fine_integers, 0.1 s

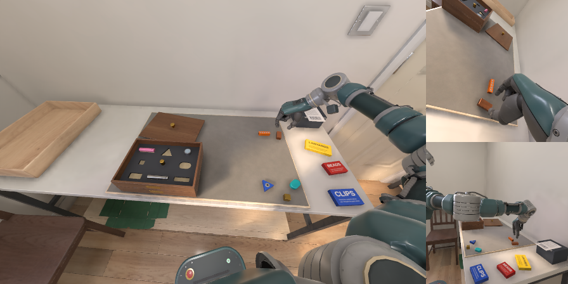R 511 -453 79, 0 0 -100, 52 85 0, 19, tips 15 23 124, 15 71 126, 7 43 74, -10 40 66, -21 39 59. Base. Head -14 49. Camera 128 -25 520, 64 -16 -76, -25 -97 0
51097,-45254,7936,8487,30224,-29,1946,1473,2263,12431,1538,7098,12567,654,4319,7450,-986,4022,6591,-2142,3942,5905,0,0,0,-2514,8534

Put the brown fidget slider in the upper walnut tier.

51225,-45265,5543,8493,30230,-30,1953,1462,2274,12431,1448,7100,12485,650,4323,7464,-991,4016,6534,-2120,3943,5864,7,2,1,-2491,8529
